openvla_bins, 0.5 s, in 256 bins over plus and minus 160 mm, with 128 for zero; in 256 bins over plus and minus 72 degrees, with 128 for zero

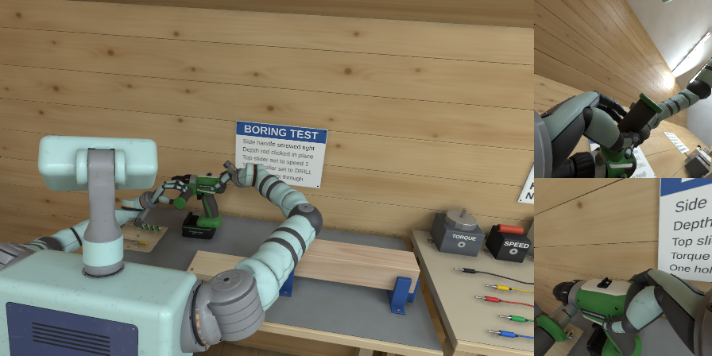R -189 23 1208, -84 47 28, 7 -42 90, 53, tips 14 8 104, 16 74 105, 3 74 105. L -276 57 1116, 98 19 3, -18 88 44, 25, tips 14 -20 104, 19 -58 105, 3 -58 105. Base. Camera 776, 5 -90 -43

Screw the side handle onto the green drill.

121 129 129 128 128 128 120 127 128 128 128 128 128 128 128 128 121 128 129 128 129 128 31 128 128 128 128 128 128 128 128 128 128 128 128
